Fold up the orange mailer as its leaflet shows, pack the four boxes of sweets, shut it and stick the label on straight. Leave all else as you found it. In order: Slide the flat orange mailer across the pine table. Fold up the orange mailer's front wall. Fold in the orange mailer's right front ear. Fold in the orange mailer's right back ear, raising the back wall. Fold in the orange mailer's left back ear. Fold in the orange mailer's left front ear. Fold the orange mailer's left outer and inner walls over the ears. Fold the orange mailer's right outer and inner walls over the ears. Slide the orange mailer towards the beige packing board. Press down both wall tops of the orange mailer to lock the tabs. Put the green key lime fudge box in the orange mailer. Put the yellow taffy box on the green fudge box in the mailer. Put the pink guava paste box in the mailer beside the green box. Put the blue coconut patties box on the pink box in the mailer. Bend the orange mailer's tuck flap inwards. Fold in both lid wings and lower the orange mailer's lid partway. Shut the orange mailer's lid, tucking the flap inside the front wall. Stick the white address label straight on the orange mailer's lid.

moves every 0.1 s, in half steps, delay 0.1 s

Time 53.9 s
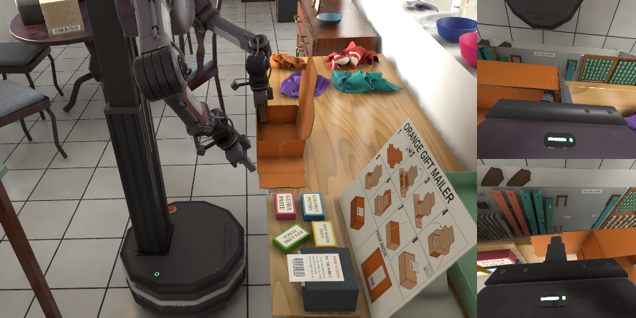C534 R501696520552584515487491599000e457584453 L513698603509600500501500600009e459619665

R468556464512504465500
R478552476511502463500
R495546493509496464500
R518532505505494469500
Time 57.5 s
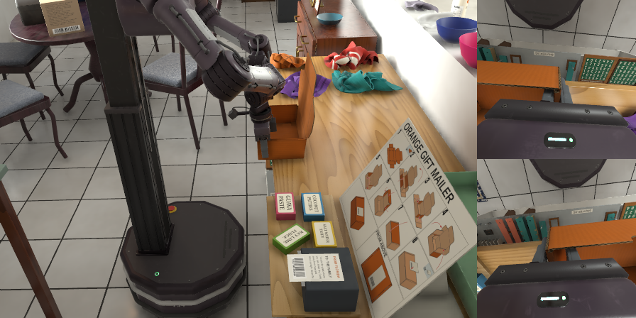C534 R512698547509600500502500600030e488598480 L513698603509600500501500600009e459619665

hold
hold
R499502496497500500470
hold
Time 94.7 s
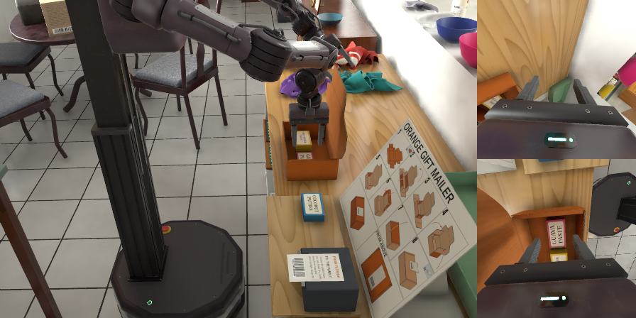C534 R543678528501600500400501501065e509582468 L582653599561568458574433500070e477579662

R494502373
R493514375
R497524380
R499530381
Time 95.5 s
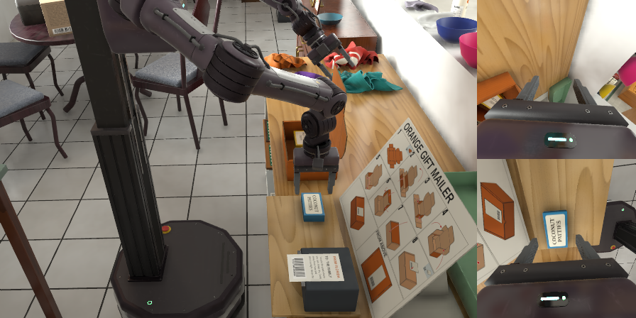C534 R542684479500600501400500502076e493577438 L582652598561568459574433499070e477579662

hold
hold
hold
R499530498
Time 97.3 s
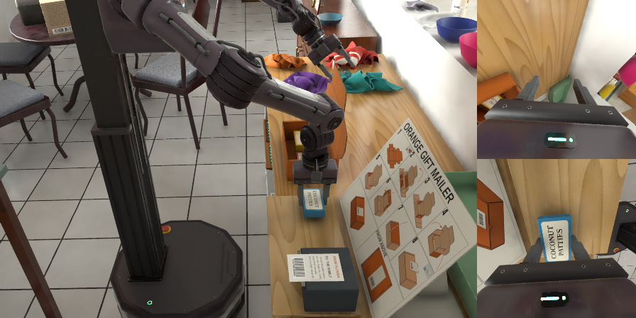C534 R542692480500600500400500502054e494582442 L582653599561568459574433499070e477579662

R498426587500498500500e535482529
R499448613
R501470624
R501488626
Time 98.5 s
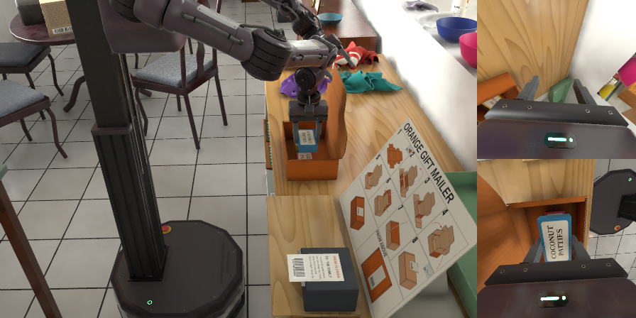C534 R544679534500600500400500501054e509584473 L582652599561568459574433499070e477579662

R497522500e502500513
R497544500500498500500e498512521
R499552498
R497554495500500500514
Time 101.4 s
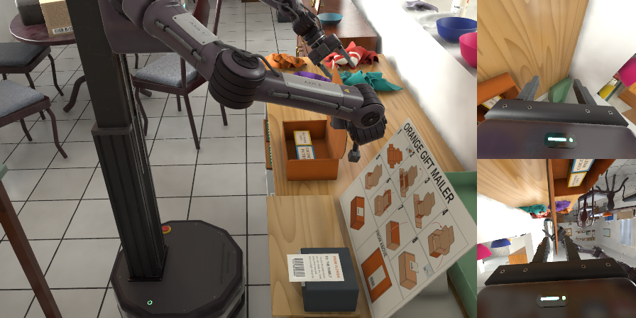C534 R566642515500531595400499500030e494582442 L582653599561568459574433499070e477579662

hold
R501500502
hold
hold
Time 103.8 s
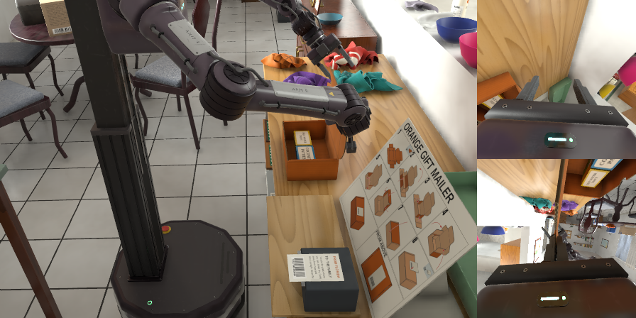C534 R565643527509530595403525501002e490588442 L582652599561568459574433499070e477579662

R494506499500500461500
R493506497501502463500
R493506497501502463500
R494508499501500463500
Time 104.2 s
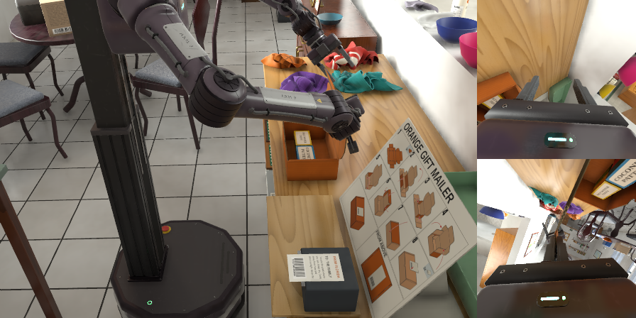C534 R564643527517527595413550502002e485590438 L582652599561568459574433499070e477579662

R494508499501500463500
R494508499501500463500
R494508499501500463500
R494508499501500463500
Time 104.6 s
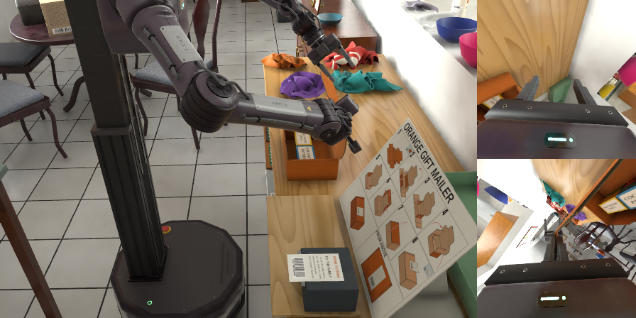C534 R564644527524521595430572501002e481592436 L582652599561568459574433499070e478579662

R494508499501500463500
R494508499501500463500
R496508498499500464500
R496508498499500464500
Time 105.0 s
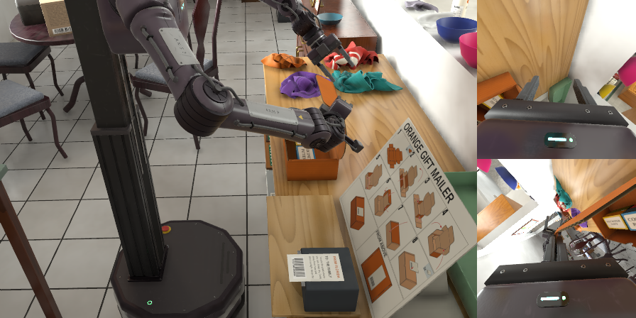C534 R563645527529515595452588501002e478593436 L582652599561568459574433499070e478579662

R496508498501500463500
R497506500500500473540
R497500500500500500540
R500494493500500524540
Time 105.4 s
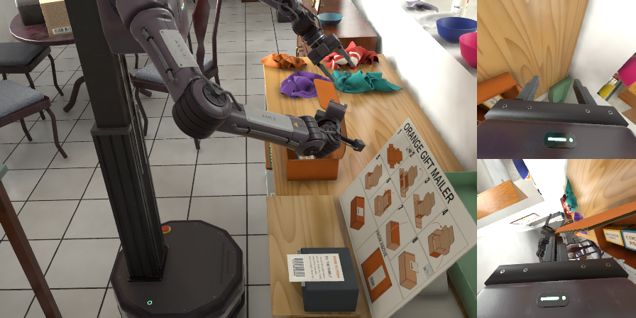C534 R562646527531509595471596501002e477595437 L582652599561568459574433499070e478579662

R500492473501500536540e509478489
R499494454499502537540
R501492443497506534540
R502490440493510529528
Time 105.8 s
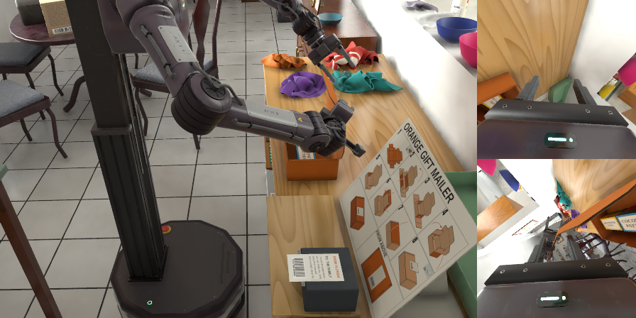C534 R563645522529516594450587501042e477591434 L582653599561568459574433499070e477579662

R506484442487518519500
R507484447478526510500
R508484448476528507500
R509488450477528506500
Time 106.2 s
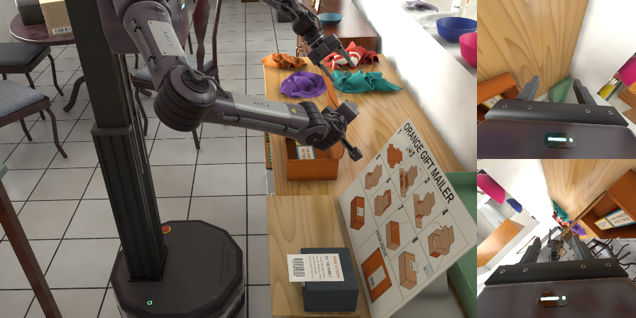C534 R564642508540532586437577501069e471584426 L582652598561568459574433499070e477579662

R515494455477528506500
R522504462476526507500
R533514470474526508500
R540526477475526510500 L499500496
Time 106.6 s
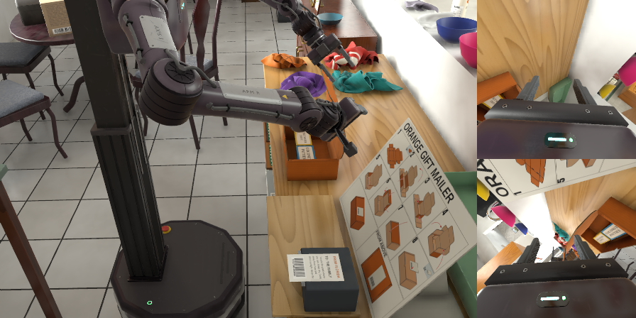C534 R569642498554549568432574501070e466578422 L582652598561568459574433499070e477579662

R545534483475526510500 L502500482
R545538495474524508500 L503498469
R540534519479522508500 L504498463500502500500
R529526531485516506500 L501498467
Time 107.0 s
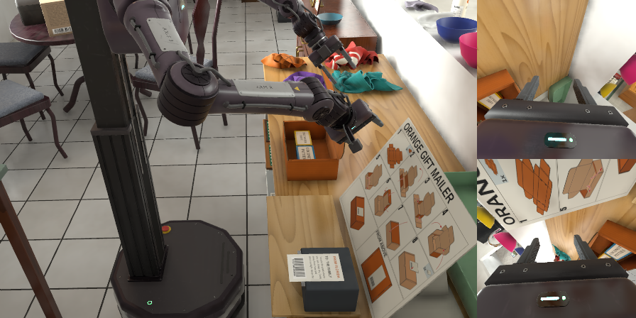C534 R579650496561564547427569501070e473581426 L583652594561568458574433499070e479580661

R513512522491508504500 L500498483
R500502507496504501500 L498498494
hold
hold
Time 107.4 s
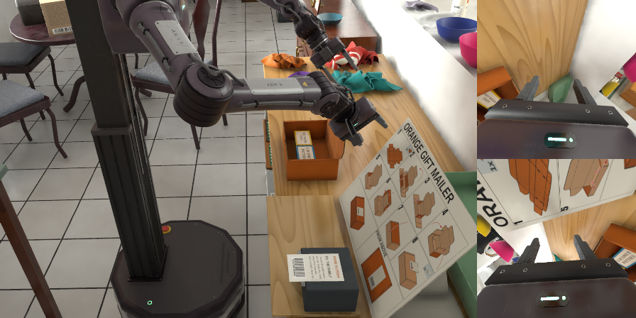C534 R582653500562568539426567501070e478585430 L584653590560568458574433499070e481581659

hold
R495498506 L495498489
R489498512 L491498480500502500500
R478498510 L481498484
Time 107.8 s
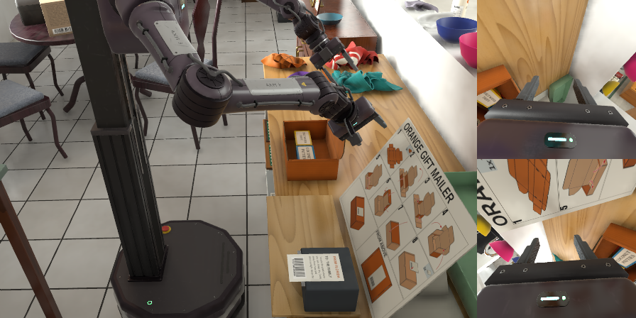C534 R582653500562568539426567501070e478585430 L583653589560568458574433499070e481581659

R470498506 L471498491
R467498506 L467498494
R469498507 L468496493
R469498512 L470498489
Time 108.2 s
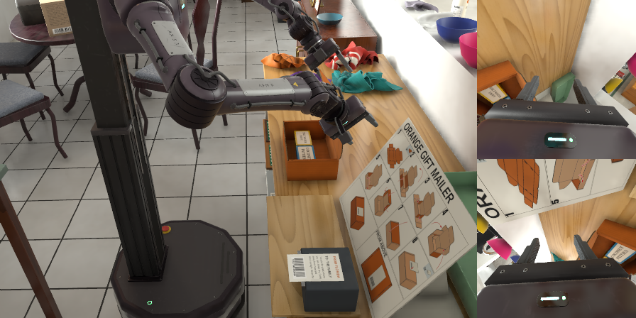C534 R576652502562568539426567501070e476585429 L577652587560568458574433498070e479581660

R468498517 L470498485
R466496524503500500500 L466496475
R465494530 L464496469
R465496534504500499500 L463496465
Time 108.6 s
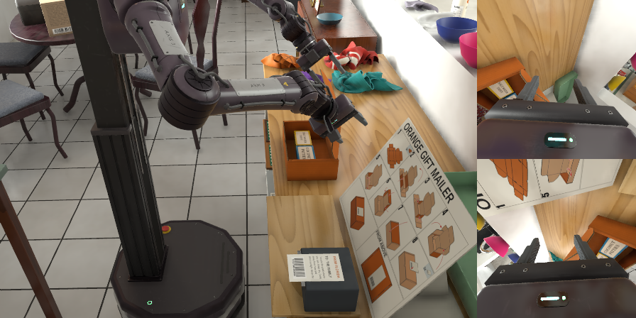C534 R569652505562568539426567500070e473584427 L571652585560568458574433497070e476580662

R468498535504498499500 L468498464494502499500
R472500537507496500500e502504503 L472500463493504500500
R474504536508496501500 L473504465493506500500
R475510534507494500500 L475510464492506499500
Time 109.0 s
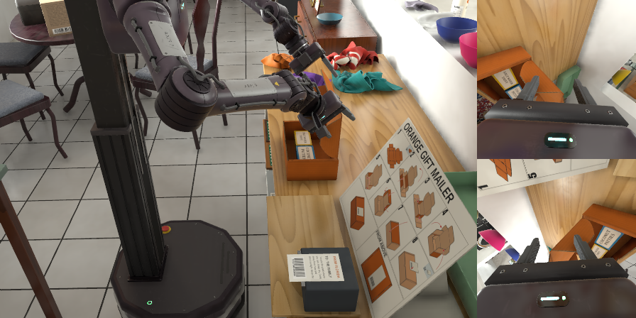C534 R563652512561567542426567501070e472585427 L564653578559567455575433498070e474581663

R471516532507494500500 L473516468493506500500
R469520522507496500500 L470518477493504500500
R466520511506496498500 L466520490494504499500
R462530505504496499500 L462528495496504501500e492502503
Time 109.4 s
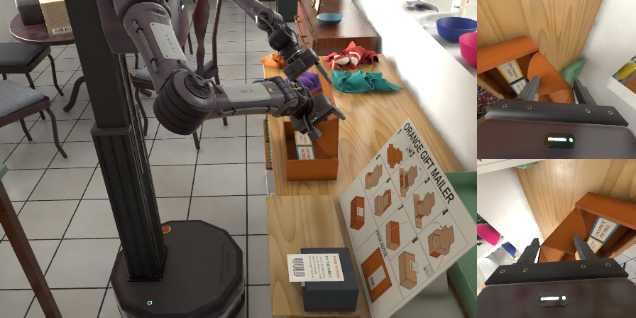C534 R557656518560564548426568502070e471587427 L559656573557565450574433498070e473583662

R462538502501496502490 L465532495497504500490
R464546501498492501500 L467538494500508497500
R467550501496490498476 L468542496504510495477
R467544506494486492500 L468540496506514491500
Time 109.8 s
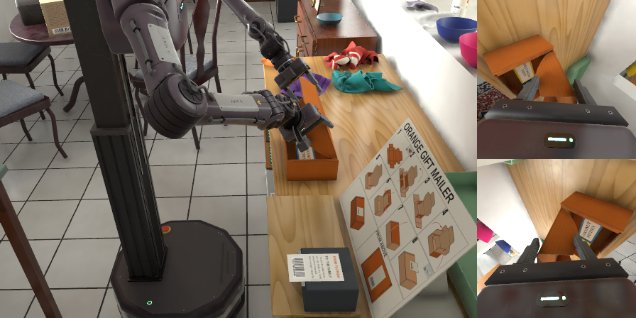C534 R550663518558563551427568499070e467588427 L551663572556563447573432495070e470584663

R471540503491484487500 L468540496508518490500
R475532503489484488500 L473534497511518488500
R482524503488486489500 L481526497512514489500
R491514504493492493500 L490516497507508493500
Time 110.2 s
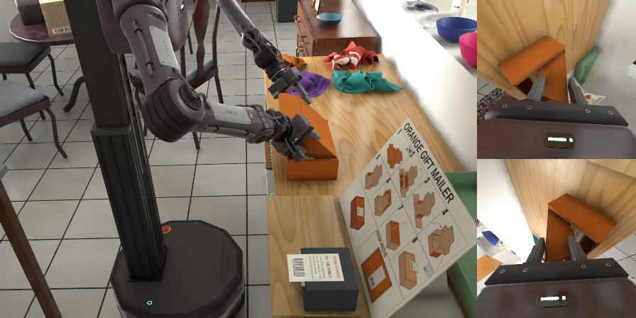C534 R544671519557562553434573486047e465591427 L545671572555562444566427483047e469587662

R497504502 L496506498
hold
hold
R495478465497502507526
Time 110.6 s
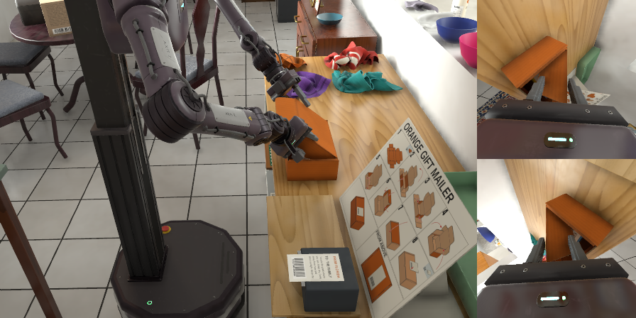C534 R544673519558562553436575483047e465592428 L545672572555562444563425480047e469588662

R492456437494506516500
R488446452490512534500e513438474
R480448482482520551500e554448497
R479446498478524559500e584458519
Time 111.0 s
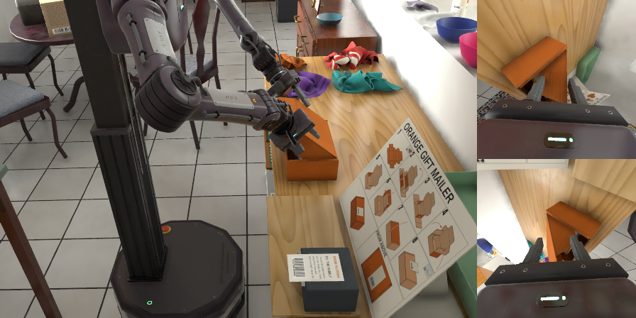C534 R541664511548575546422560484062e465582423 L545672571555562444563425480047e469588662

R480450502476524563500e609458541
R480452507476524563500e621460564
R481460533474522560500e627480597
R482474569474518557500e630478626
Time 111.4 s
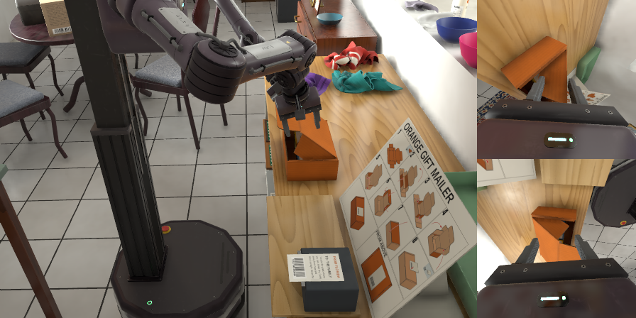C534 R537654512515595527402517494073e485573430 L545672572555562444563425480047e469588662

R486490595479512547500e618466644
R493502605482506534500e594458649
R493516598487502526500e569460644
R494528582489502522500e544470635
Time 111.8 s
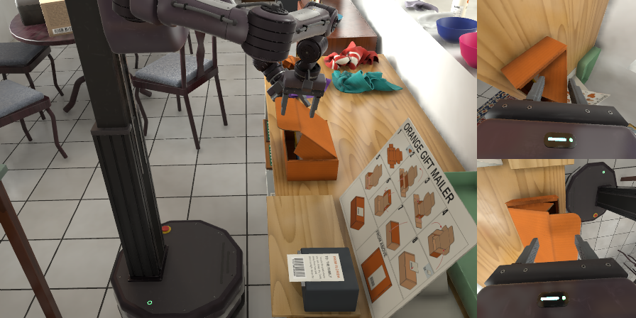C534 R535653530487598514401487501073e510567458 L545673572555562444564425480047e469588662

R497544548495502513500e523484596
R499556516e508502550
R498540497
R499514496 L502496499501500502540
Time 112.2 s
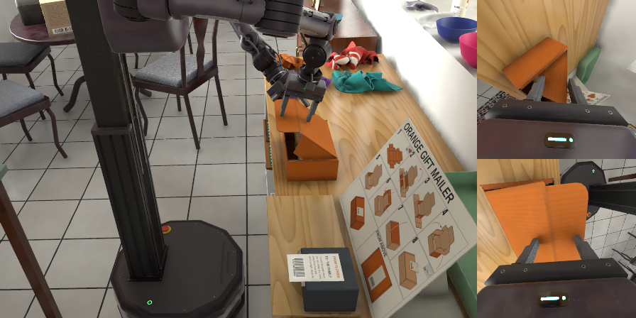C534 R535662543476597509403475503073e516563478 L545673572555562444564426480047e469588662

L514478524504502502540
L534460552511506502540
L559470546533520506540
L581488521556536510540
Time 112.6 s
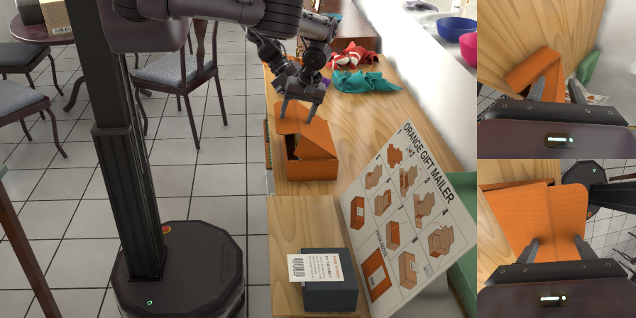C534 R535664542476597510403476503073e516564479 L550668579552567447564429472053e469583664

L588496497567546512539
L586500479567550512500e641484399
R498500497 L564506448553554509500
L543510419536560509500
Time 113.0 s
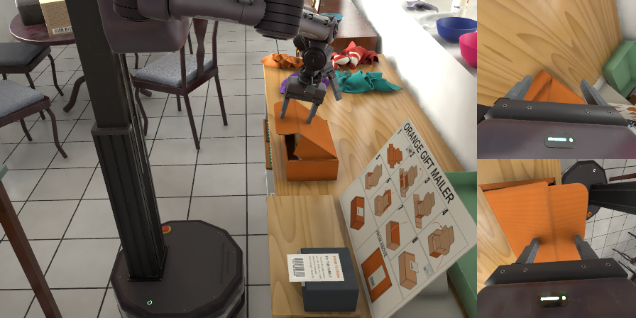C534 R535664542476597510403476503073e516564479 L569668577531590469549457424100e492580650

L526516404525560512500
L522516402518558512500
L515524414513548508500
L508534428510540508500
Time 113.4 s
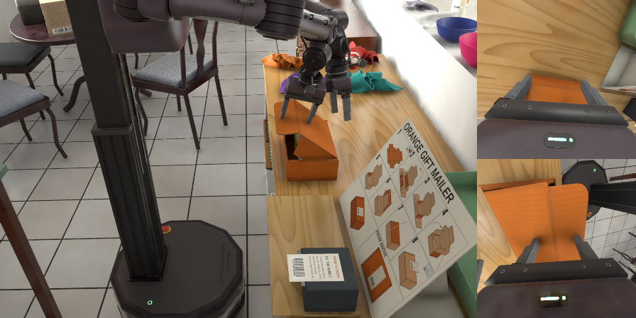C534 R535664542476597510403476503072e516564479 L574672560513596475517473405100e511578621

L499546450508530504500e509508359
L487566475504514499500e492526401
L475572496502504499500e482538447
L462550502
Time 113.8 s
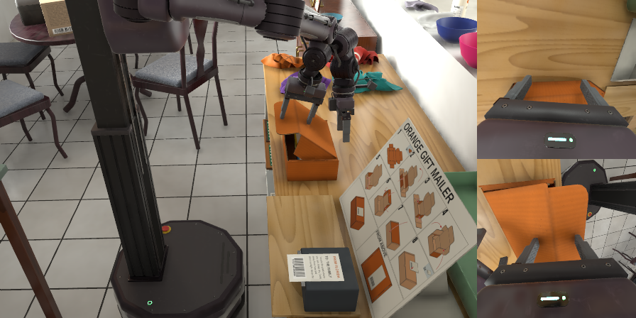C534 R535664542476597510403476503073e516564478 L575683548504598479496479402100e513580594

L465520505
L476504504
hold
hold
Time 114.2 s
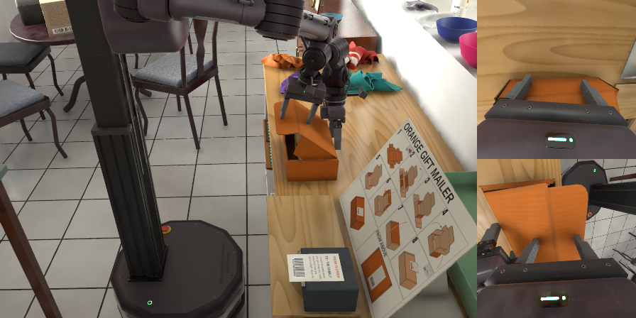C534 R535664542476597510403476503073e516564478 L569690548504598479496479402100e512584598

hold
hold
hold
L495496503
L492496503
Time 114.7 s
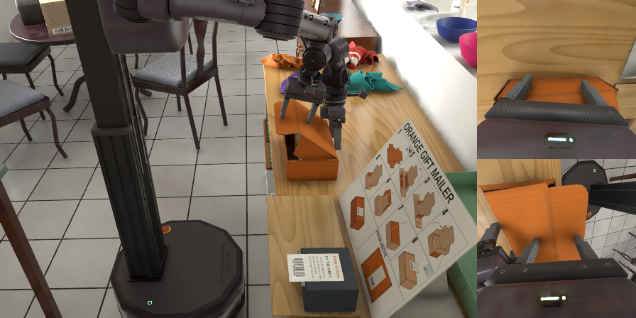C534 R535664542476597510403476503073e516564478 L569690548504598479496479402100e512584598

hold
L494496502
hold
L496496501500500500500
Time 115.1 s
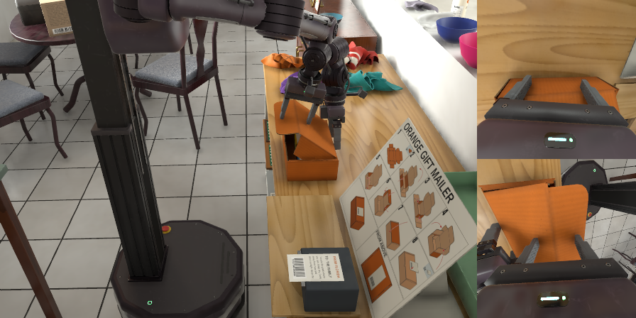C534 R535664542476597510403476503073e516564478 L569690549504598479496479402100e512583600

R497502500500498493492
R497504500500496478500 L497498502500498500500
R499510498498496470488
R499514498500500468500 L495498503500498500500
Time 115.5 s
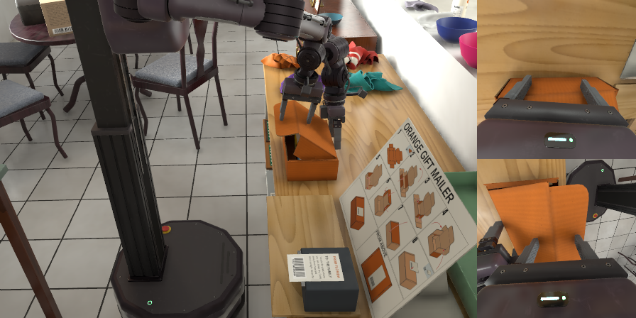C534 R535665542486599509401486501073e516564476 L569690549505598479497479402100e512583599

R502516499501500467489
R503516500500500466500 L496498501
R506512501500500466494
R508508501501500470500
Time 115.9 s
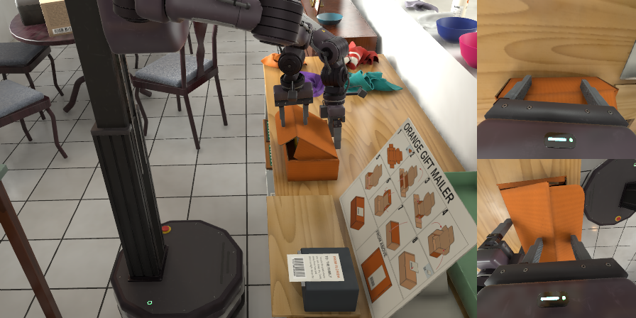C534 R535668542507599509400507501056e515565472 L569690549505598479498479402100e512583600

R512506499500500476495
R514506500501500480500e501500504
R514506500500502486495
R514504500500500490500
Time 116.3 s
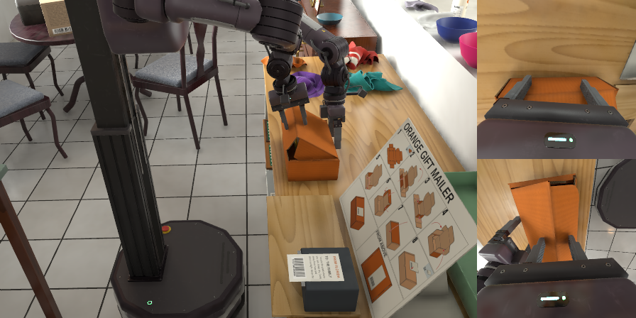C534 R537669542526596509403526501044e515565471 L569689549505598479498479402100e512583599

R513504501500500493500
R512504499500500493500
R510502500
hold
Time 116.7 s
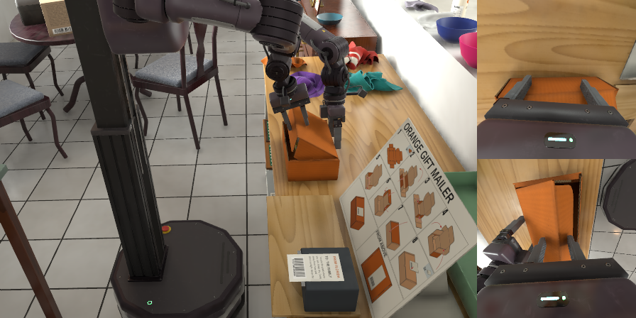C534 R538669542530595508405530501043e515565472 L569689549505598479498479402100e512584600

hold
hold
R500508500501498492500
R496514501500498486500
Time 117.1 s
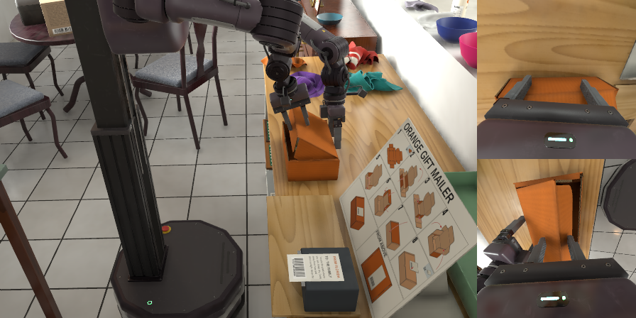C534 R539670542531595509405531500043e515565472 L569689549505598479498479402100e512584600

R494516499500498486500
R494516499499500488500
R496518498501500492500
R494518499500500493513
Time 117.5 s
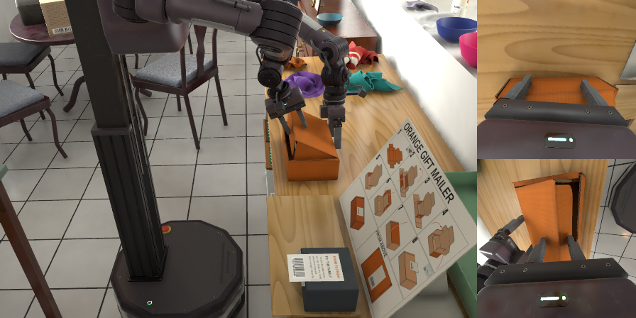C534 R537673542539592509408539500043e514568472 L569689549505598479498479402100e512584600

R492520499500500493500
R486524498500500493516
R476526497500500503500
R467522499499500513500
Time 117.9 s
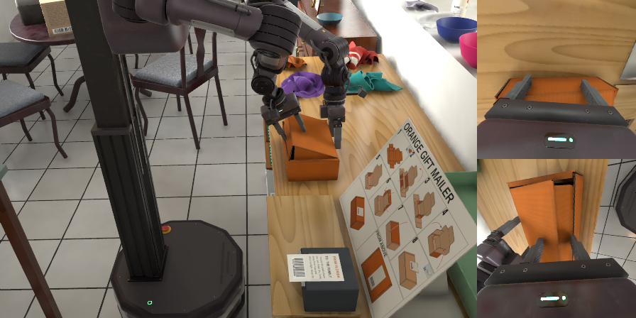C534 R536677542543590509410543500054e514571473 L569690549505598479498479402100e512584600

R466522500499500523500e499506506
R473522500500500527500
R483522500500498524500
R486524500499498520500
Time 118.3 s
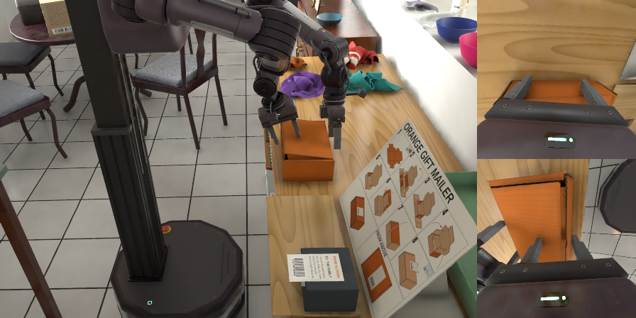C534 R530681542530595509405531500060e513573473 L569690549505598479498479402100e512583600

R490514500499500513500
R496504501
hold
hold
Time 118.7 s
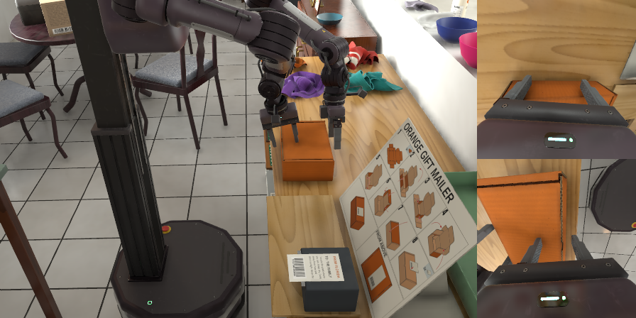C534 R529685542521597509402521499060e513574474 L569690549505598479498479402100e512583600

R491458487500500497470
R486422466501500492500 L496492501
R485438420502498479500e485452413 L493458497500502500500
R482474381503498469500e465460388 L491426491502504499460
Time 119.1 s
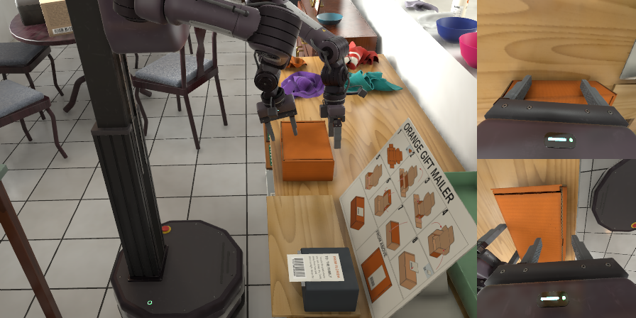C534 R527675537526596510403526499054e513570468 L568688549504598479498480402100e512583600

R483492378503498466500e452470387 L493428483508504494460
R485498391504498471500e439482396 L492450474515500490460
R487498402502498474500e427492395 L492464471518498490460
R488498406502500474500e417504406 L494472475518500490460
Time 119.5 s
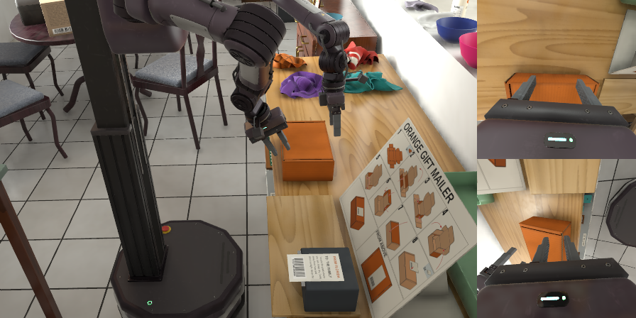C534 R523673511547588512412547498030e503563444 L567675545510599487496487401074e514576605

R488498413503500476500e406514414 L494480475518500490460
R488498413503498476500e396524424 L494484477516498491464
R487498394503498469500e377526430 L495490486510498493500
R485498371502498462500e367520439
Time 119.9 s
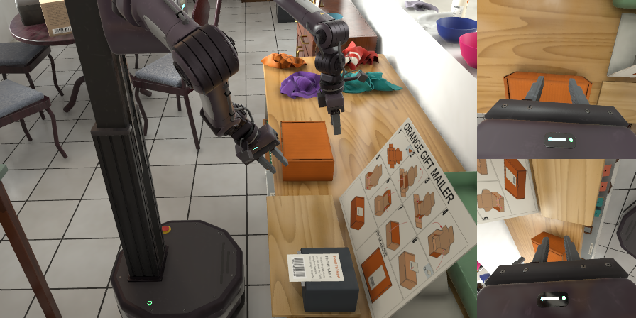C534 R521673494559580513420560499030e482565425 L567671539516599498496498400050e515573596

R485494359503498459500e377508457 L498498504
R483494358503496459500e405504476 L498498504500500500500
R483496361503496459500e437512490
R483498361503498459500e463524499
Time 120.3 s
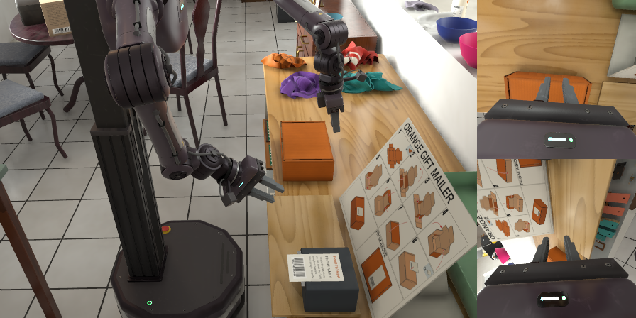C534 R516672460581557515443582499030e456567415 L567671539517598500496500400024e515573595

R482498363502498462500
R484498372502498464500
R488496399504498471500e489562520
R491496431502498479500e481554518
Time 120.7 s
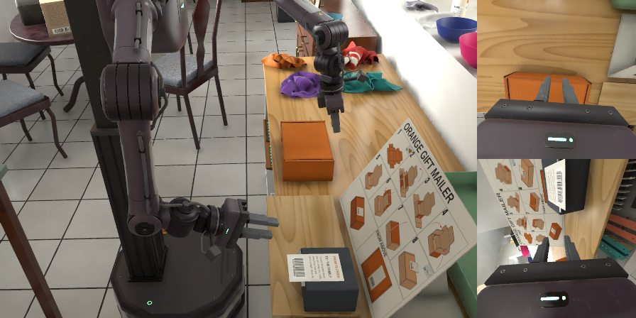C534 R513672431593533518467594499030e451575417 L567671539517599500496500400024e515573595

R490498448501500484500e478548518
R494498453501502484500e471548521
R494498450501502484500e456552524
R492498457499502488500e457544523
